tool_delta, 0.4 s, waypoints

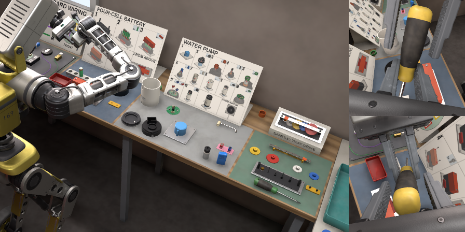R -309 1098 1683, -25 76 59, 59 -36 72, 54. L -321 1126 1707, 79 42 -44, -59 37 -72, 23. Base. Camera 1381, 7 67 74, 99 -11 0

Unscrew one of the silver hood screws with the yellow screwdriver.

R500499502500500500460 L501500500500500500477 B500500500
